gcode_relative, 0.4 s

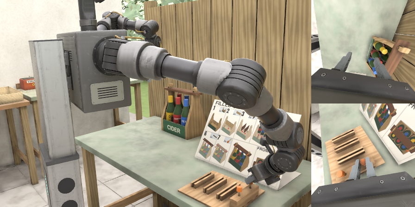R 457 -439 75, 2 71 -71, 100 -2 1, 16. L 499 350 340, 0 0 -100, 99 15 0, 66. Camera -253 -1112 592, 44 86 -23, 88 -47 -5

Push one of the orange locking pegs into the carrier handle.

T1 G91 G1 X0.9 Y5.8 Z37.2 A-0.6 B-0.5 C0.8 S0.0
